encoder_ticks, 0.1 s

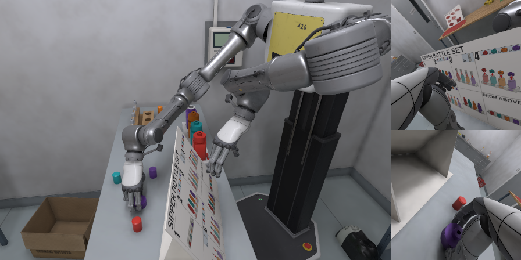R joints 49 10 -44 51 58 -49 -29, 736 -2 21, 1 0 -100, 50 86 0, 50, tips 13 17 134, 26 83 135, 7 83 135, -11 43 71. L joints 86 47 -100 127 -134 86 -54, 484 142 208, 0 0 -100, -94 -34 0, 104, tips 9 10 133, 25 -112 135, 6 -113 135, -11 -113 131. Torso joints 859. Base. Camera 858 657 696, -40 -76 -51, -89 46 1
2603,2158,1544,2632,2704,1493,1718,50,13,17,134,26,83,135,7,83,135,-11,43,71,3027,2583,916,3491,519,3029,1436,104,9,10,133,25,-112,135,6,-113,135,-11,-113,131,859,0,0,2048

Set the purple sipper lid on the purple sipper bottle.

2604,2157,1545,2629,2705,1494,1717,42,14,21,134,26,78,135,7,78,135,-11,43,71,3027,2583,916,3490,519,3029,1436,104,9,10,133,25,-112,135,6,-113,135,-11,-113,131,859,0,0,2048
